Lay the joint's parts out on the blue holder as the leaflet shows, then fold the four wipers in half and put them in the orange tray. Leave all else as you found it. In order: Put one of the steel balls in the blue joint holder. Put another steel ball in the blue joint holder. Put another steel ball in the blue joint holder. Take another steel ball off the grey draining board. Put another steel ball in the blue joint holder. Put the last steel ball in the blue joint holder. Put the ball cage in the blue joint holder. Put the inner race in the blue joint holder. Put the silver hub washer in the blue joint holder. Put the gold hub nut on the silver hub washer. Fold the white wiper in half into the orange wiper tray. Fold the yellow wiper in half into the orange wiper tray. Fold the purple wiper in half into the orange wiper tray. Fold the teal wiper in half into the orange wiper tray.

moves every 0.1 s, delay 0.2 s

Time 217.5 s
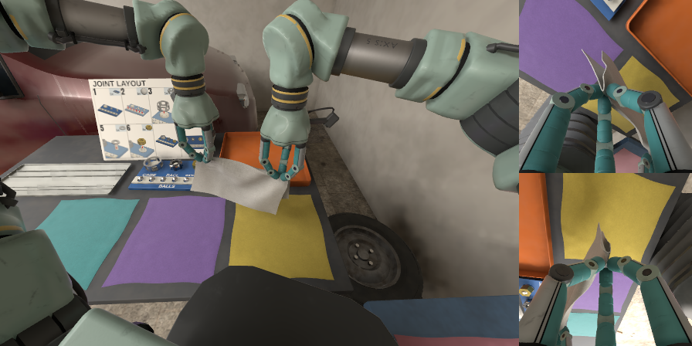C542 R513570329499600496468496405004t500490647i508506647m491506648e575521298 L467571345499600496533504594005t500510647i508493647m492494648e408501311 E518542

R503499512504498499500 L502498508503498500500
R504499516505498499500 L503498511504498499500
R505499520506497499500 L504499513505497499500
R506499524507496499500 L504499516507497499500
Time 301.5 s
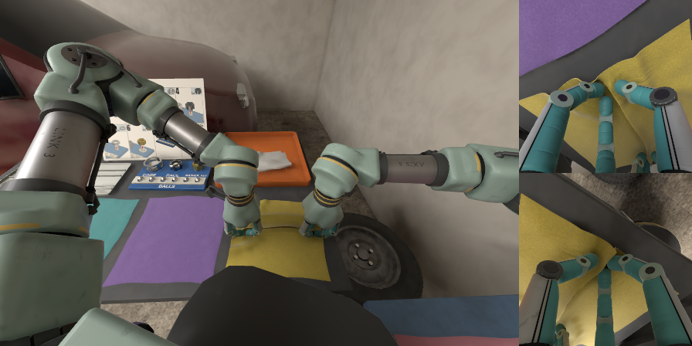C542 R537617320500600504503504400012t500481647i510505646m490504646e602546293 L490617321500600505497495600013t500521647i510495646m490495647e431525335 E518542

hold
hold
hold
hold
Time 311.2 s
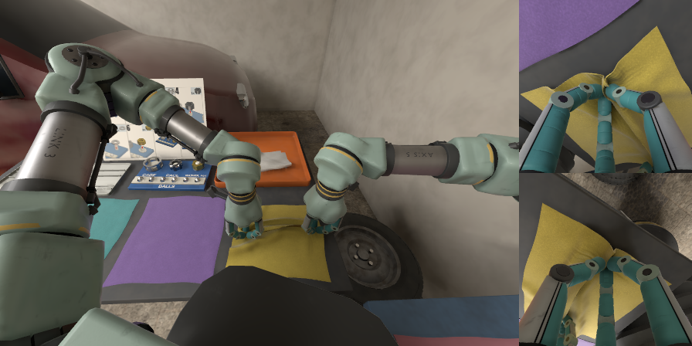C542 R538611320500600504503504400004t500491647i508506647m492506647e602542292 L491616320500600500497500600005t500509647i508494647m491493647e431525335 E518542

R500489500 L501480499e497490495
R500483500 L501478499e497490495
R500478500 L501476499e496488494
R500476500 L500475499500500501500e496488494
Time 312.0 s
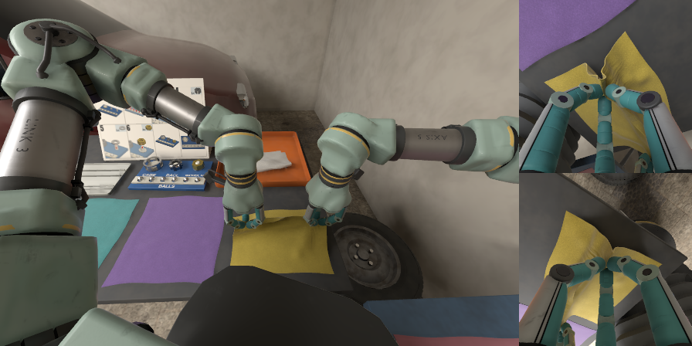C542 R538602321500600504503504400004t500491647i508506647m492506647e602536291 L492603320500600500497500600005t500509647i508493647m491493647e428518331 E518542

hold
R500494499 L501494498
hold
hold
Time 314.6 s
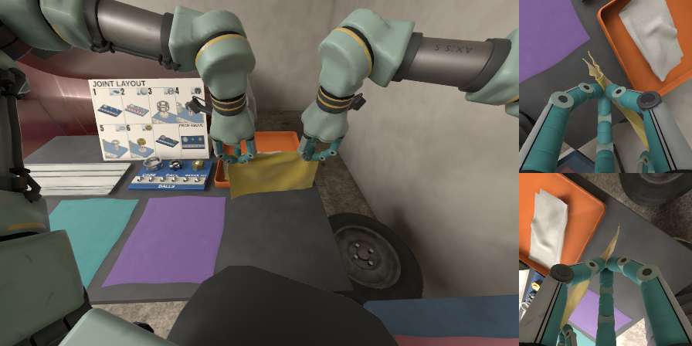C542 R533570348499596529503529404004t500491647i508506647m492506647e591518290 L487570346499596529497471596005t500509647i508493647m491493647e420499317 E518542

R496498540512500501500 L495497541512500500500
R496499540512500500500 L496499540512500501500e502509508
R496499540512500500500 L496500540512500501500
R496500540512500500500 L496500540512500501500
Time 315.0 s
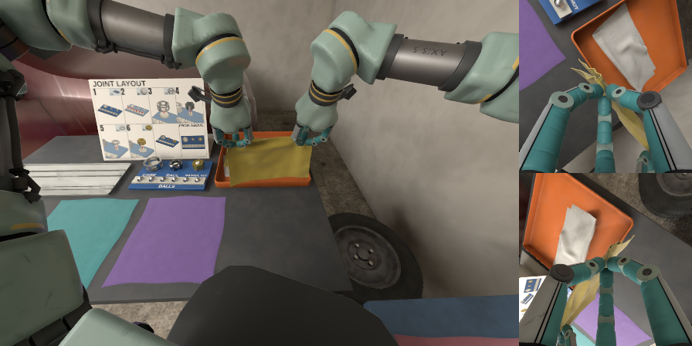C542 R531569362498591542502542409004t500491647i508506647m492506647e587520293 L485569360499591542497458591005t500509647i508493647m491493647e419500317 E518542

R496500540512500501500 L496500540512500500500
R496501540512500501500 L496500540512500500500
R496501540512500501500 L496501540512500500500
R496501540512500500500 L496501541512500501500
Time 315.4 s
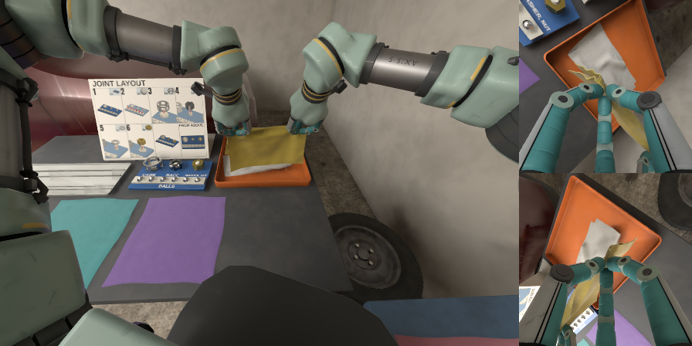C542 R530569376498585553502553415004t500491647i508506647m492506647e583523297 L484569374498585553498447585005t500509647i509493647m491493647e420502319 E518542

R496501540512500500500 L495501541512500501500
R496500540512500500500 L496500540512500500500
R496500539512500501500 L496500540512500500500e505517513
R496500539512500501500 L496500540512500500500
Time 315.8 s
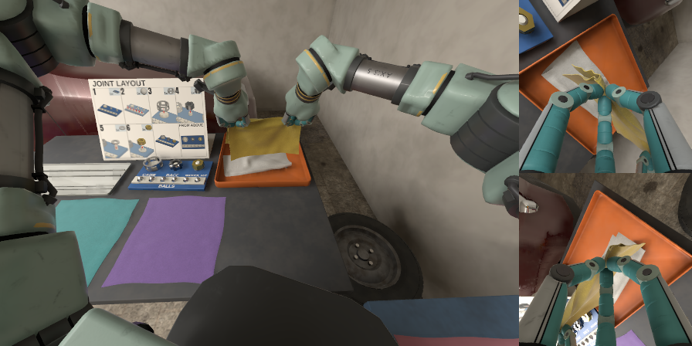C542 R528569388498578562502563422004t500491647i508506647m492506647e577529300 L482569387498578563498437578005t500509647i509493647m491493647e421505322 E518542

R496501537511500501500 L496500538511500501500
R497501535511500500500 L496501535510500501500
R497501530509500500500 L497500531509500500500
R498500525508500500500 L497500526508500500500
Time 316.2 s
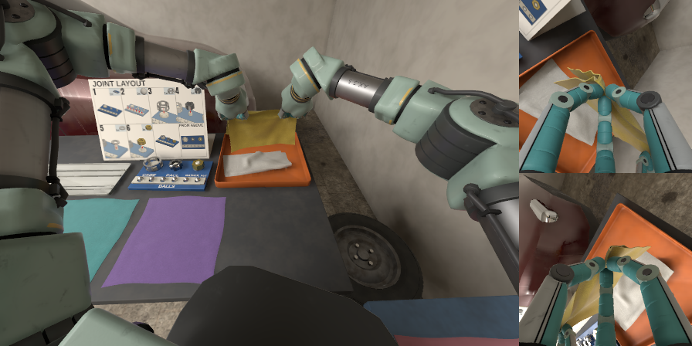C542 R527570404497568573502573432004t500491647i508506647m492506647e570535304 L481570403498568573498427568005t500509647i509493647m491493647e423510325 E518542

R499499520507500500500 L498499521507500500500
R499499514506500500500 L499499516505500500500
R499499509 L500499510504500500500
hold
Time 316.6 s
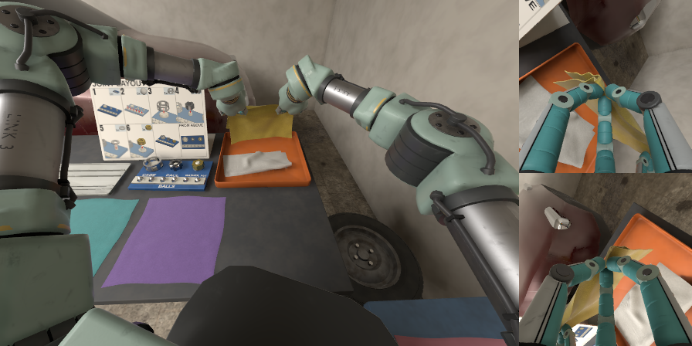C542 R526570413497562578502578438004t500491647i508506647m492506647e562540305 L480570412498562579498421562005t500509647i509493647m491493647e425514328 E518542

hold
hold
hold
hold
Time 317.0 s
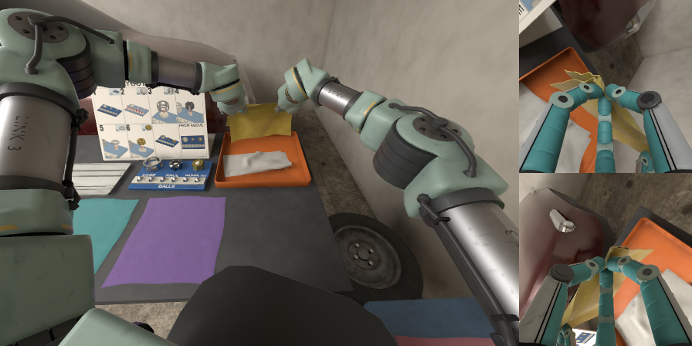C542 R525570417497559581502581441004t500491647i508506647m492506647e559541306 L479570416498558581498419558005t500509647i509493647m491493647e425515329 E518542

hold
R502498497
R502498496
hold
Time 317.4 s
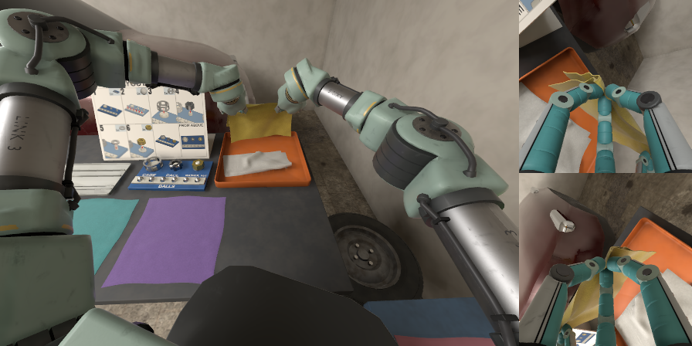C542 R525570417497559581502581441004t500491647i508506647m492506647e559541306 L479570416498558581498419558005t500509647i509493647m491493647e425515329 E518542

hold
hold
hold
hold
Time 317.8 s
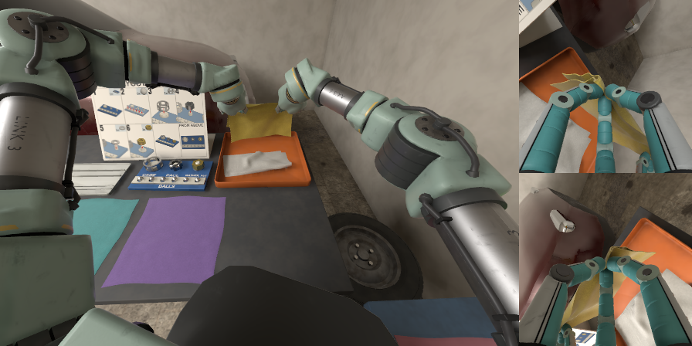C542 R526570417497559581502581441004t500491647i508506647m492506647e559541306 L479570416498558581498419558005t500509647i509493647m491493647e425515329 E518542

hold
hold
hold
hold
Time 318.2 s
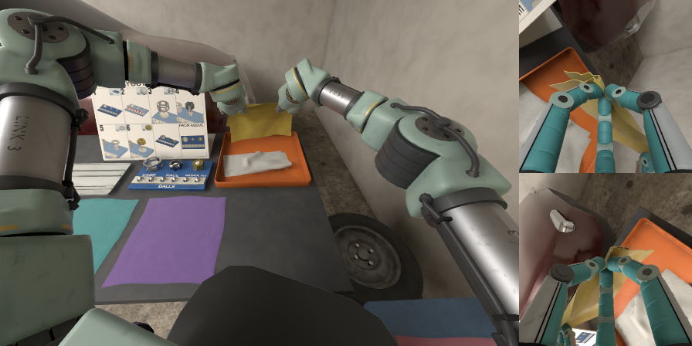C542 R526570417497559581502581441004t500491647i508506647m492506647e559541306 L479570416498558581498419558005t500509647i509493647m491493647e425515329 E518542

hold
R500500497 L500500499
R500503498 L500502499
R500506498 L500504499
R501508498 L501506499
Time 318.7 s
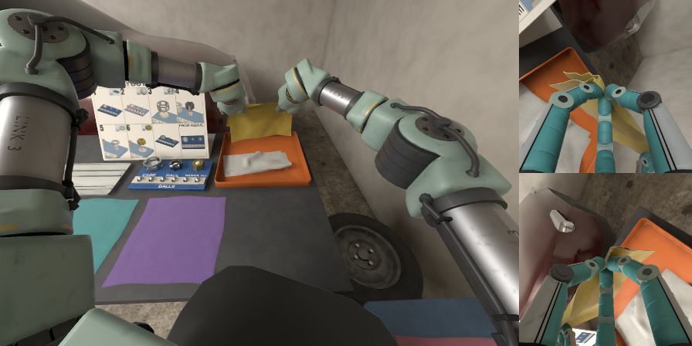C542 R526570417497559581502581441004t500491647i508506647m492506647e559541306 L479571416498558581498419558005t500509647i509493647m491493647e425515329 E518542

R501510498 L501508499
R501511498 L501510498
R501514498 L501511498
R500515498 L500512498499500500500
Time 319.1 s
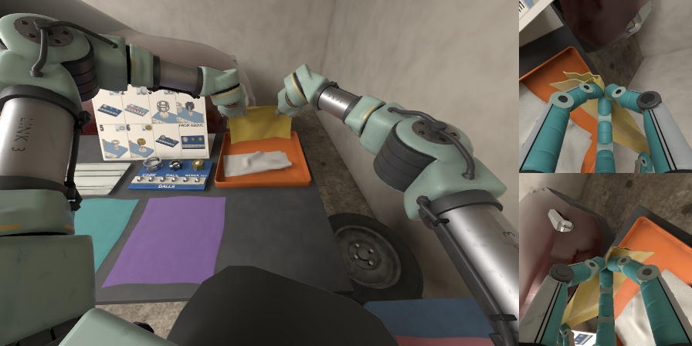C542 R526573417497559581502581441004t500491647i508506647m492506647e559543306 L479573416498558581498419558005t500509647i509493647m491493647e425516329 E518542

R500517497 L500512496
R500518496500501501500 L501512493498500500500
R501517492499501500500 L501511489497500500500
R501514488497501500500 L501510487496500500500
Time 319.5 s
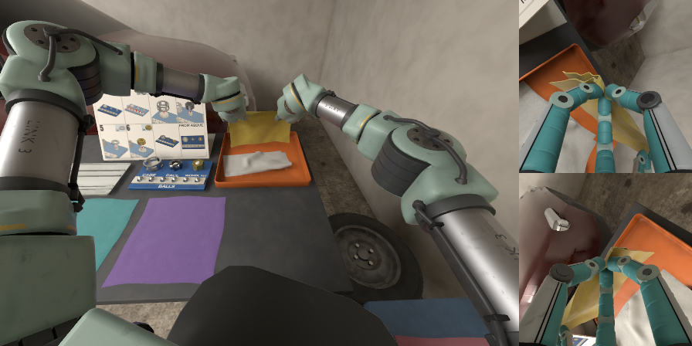C542 R525579417497559581502581441003t500491647i508506647m492506647e560546306 L479578416498559581498419559005t500509647i509493647m491493647e426518330 E518542

R501511485496500500500 L501508486496500500500
R501509483495500500500 L501507485496500500500
R502508484496500500500 L501506486496500500500
R501506484496500500500 L501505487496500500500
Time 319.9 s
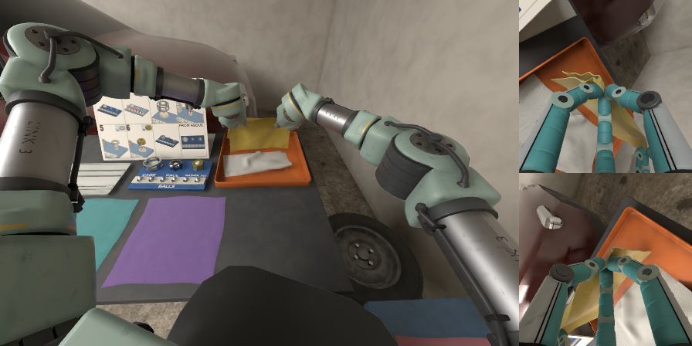C542 R525585414498561579501579439003t500491647i508506647m492506647e562548306 L479582412498562578498422562005t500509647i509493647m491493647e425519330 E518542

R501505486496500500500 L501504489
R501504487 L501503490497500500500
R501503490497500500500 L501502492
R501501491 L501501493
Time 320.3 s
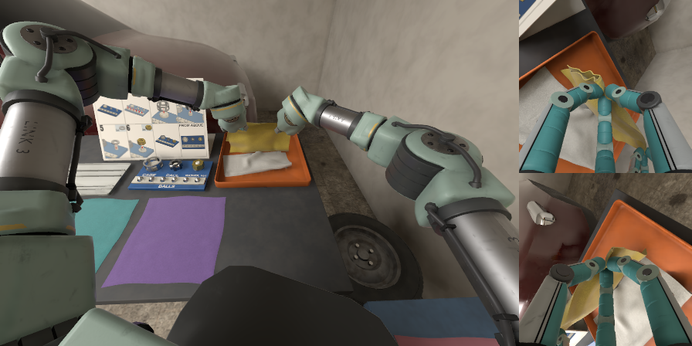C542 R526587410498565576501576435003t500491647i508506647m492506647e566547306 L480584408498565576498424565005t500509647i509493647m491493647e424518330 E518542

R501500494 L501500495
hold
hold
hold
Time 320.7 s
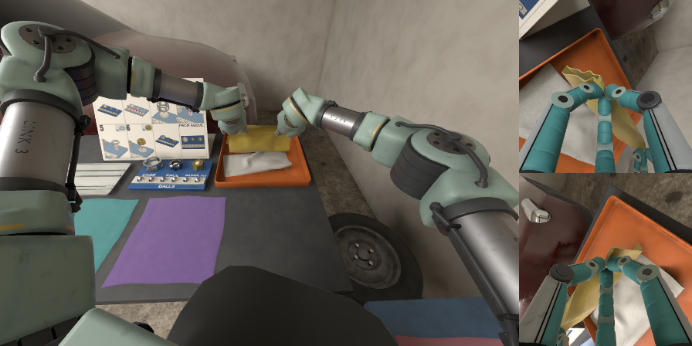C542 R526588407498567575501575433003t500491647i508506647m492506647e568547306 L480585406498567574498426567005t500509647i509493647m491493647e424518330 E518542

hold
hold
hold
hold
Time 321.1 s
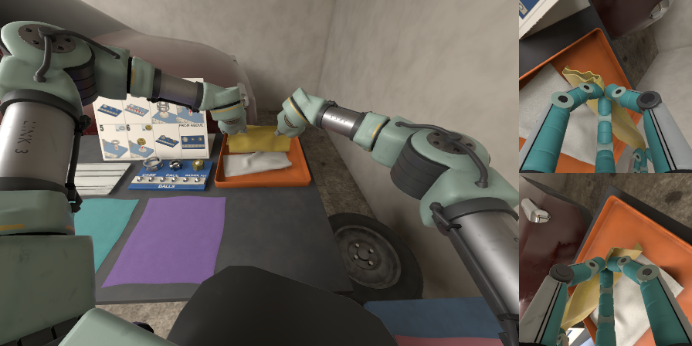C542 R526588407498567575501575433003t500491647i508506647m492506647e568547306 L480585406498567574498426567005t500509647i509493647m491493647e424518330 E518542

hold
R501499498 L500500499
R501500499 L500503499e501508504
R501502499 L500506499e501511505
R501503500 L501508500e502510505
R500504500500499500500 L501510500e503510505
R501504500 L501511500
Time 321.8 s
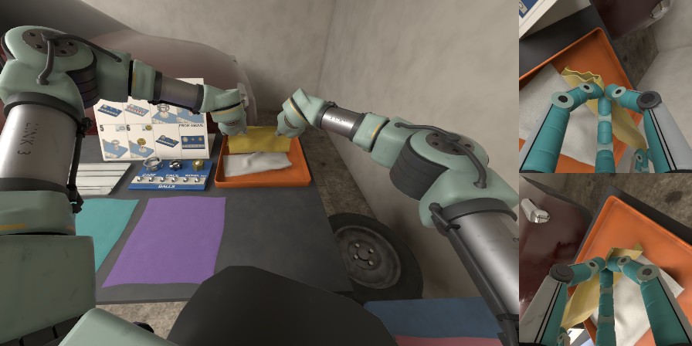C542 R526589408498567575501575433003t500491647i508506647m492506647e568547306 L480586406498567574498426567005t500509647i509493647m491493647e424520330 E518542

R501504500 L500512500
R501504500 L500512500
R501504500 L500511501
R501503500 L501510500
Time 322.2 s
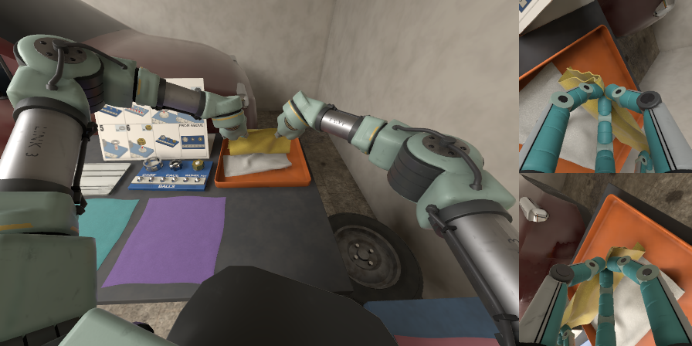C542 R526591408498567574502575433003t500491647i508506647m492506647e567549306 L480590407498567574498426567005t500509647i509493647m491493647e424522331 E518542

R501503499 L501508500
R500502499 L501506499
L500503499
hold
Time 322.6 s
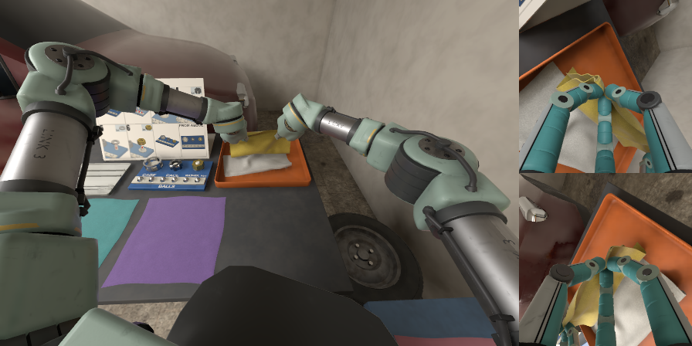C542 R526593409498567574502574433003t500491647i508506647m492506647e567550306 L480594407498567574498426567005t500509647i509493647m491493647e425525332 E518542

hold
R501498498499500500500
hold
R501498498 L501498499499500501500
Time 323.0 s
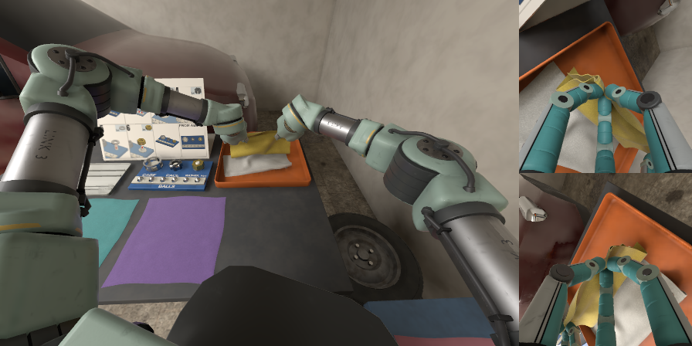C542 R526593409498567574502575433003t500491647i508506647m492506647e567550306 L480595408498567574498426567005t500509647i509493647m491493647e425525333 E518542

hold
L501498499
L501498498500500500500
hold
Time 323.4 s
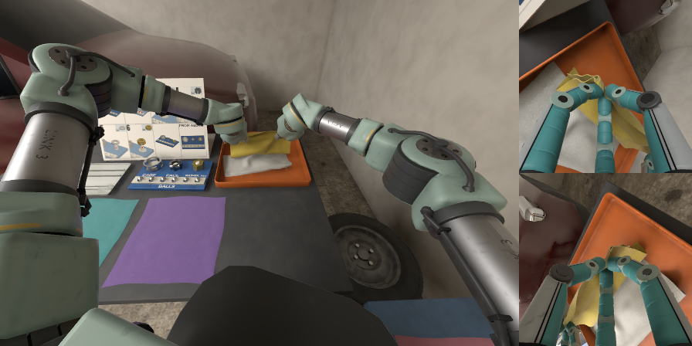C542 R526593409498567574502574433003t500491647i508506647m492506647e566550306 L480595408498567574498426567005t500509647i509493647m491493647e425525333 E518542

R500498498501500500500
R501497500 L500498500501500500500
R501497502502500500500 L500498502502500500500
R501495504503500500500 L500497505503500500500
R501495505504500500500 L500497507504500500500
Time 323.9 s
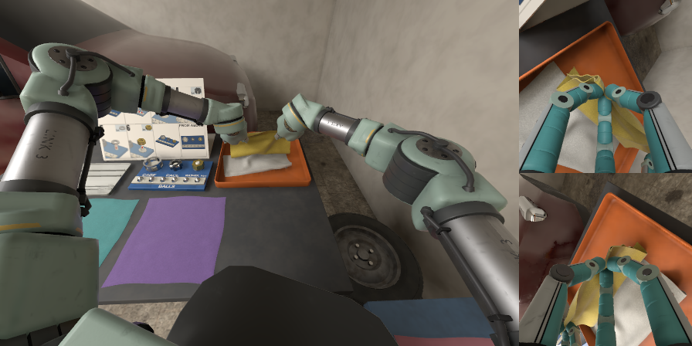C542 R526593409498567574502574433003t500491647i508506647m492506647e566550306 L480595408498567574498426567005t500509647i509493647m491493647e425525333 E518542

R501494506504500500500 L500496507504500500500
R501494506504500500500 L501496507504500500500
R501494506504500500500 L501496506504500500500
R501495504 L501496505
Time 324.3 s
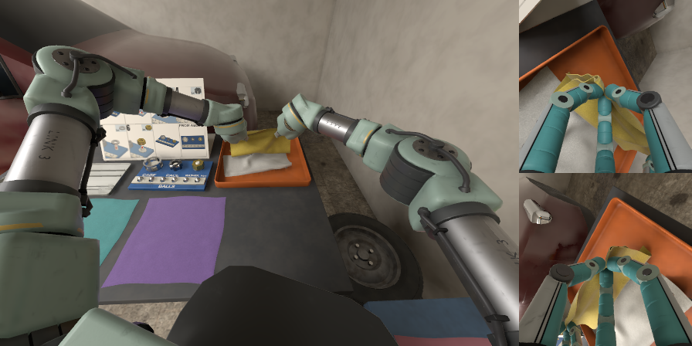C542 R526592412498564577502577436004t500491647i508506647m492506647e565551306 L479595410498564577498423564005t500509647i509493647m491493647e426526333 E518542

R501496502502500500500 L500497503502500500500
hold
R501498499501500500500
hold
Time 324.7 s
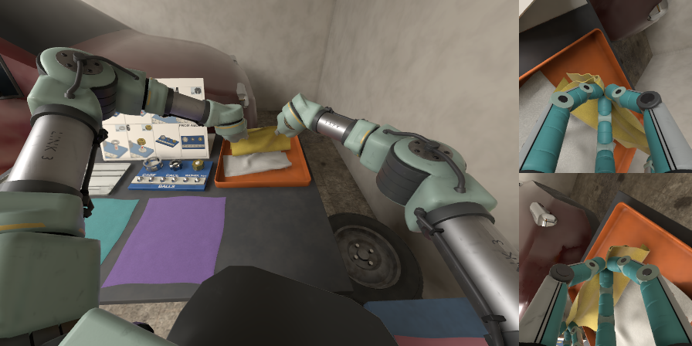C542 R526590414498562579502579438004t500491647i508506647m492506647e564551306 L480594412498562579498421562005t500509647i509493647m491493647e426526333 E518542

hold
hold
hold
hold
hold
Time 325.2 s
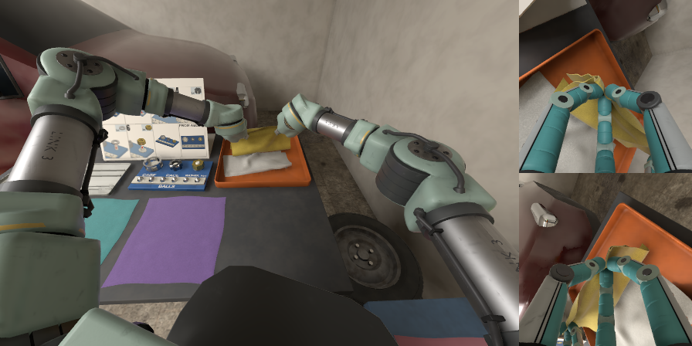C542 R526590414498561579502579439004t500491647i508506647m492506647e564551306 L479594413498562579498421562005t500509647i509493647m491493647e426527333 E518542

hold
hold
hold
hold
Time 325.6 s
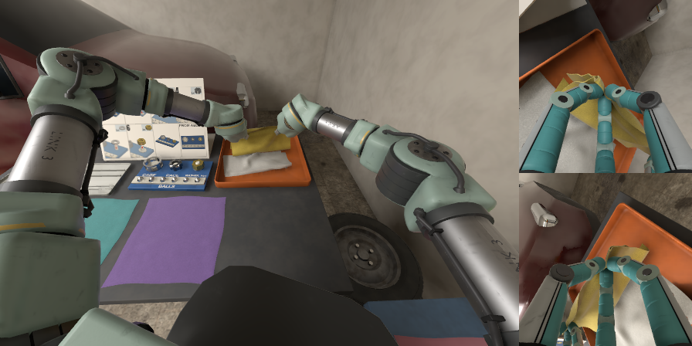C542 R526590414498561579502579439004t500491647i508506647m492506647e564551306 L479594412498562579498421562005t500509647i509493647m491493647e426527333 E518542

R501499496499500500500 L501499498
L501500497499500500500
R501500495498500500500 L501502497498500500500
R501501494497500500500 L502503496497500500500
R501501493496500500500 L502503496497500500500
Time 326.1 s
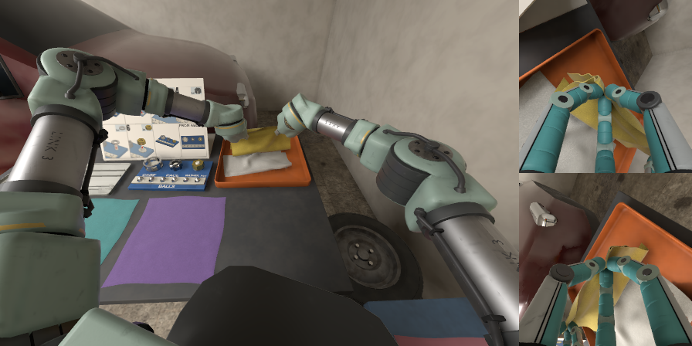C542 R526591414498562578502579438004t500491647i508506647m492506647e564551306 L480595412498562578498422562005t500509647i509493647m491493647e426527334 E518542

R501502492496500500500 L502504495496500499500
R501502490496500500500 L501504493496500499500
R502503489495500500500 L501504491496500500500
R502503488495500500500 L501504490496500500500
